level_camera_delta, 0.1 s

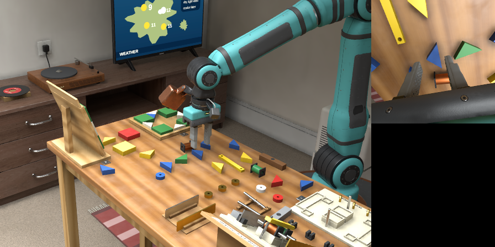R 66 652 1276, 0 100 0, -81 0 -59, 40. Base. Camera 702, 1 42 91, 100 -3 0

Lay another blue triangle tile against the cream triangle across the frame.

R500509500500500500500 B500500500
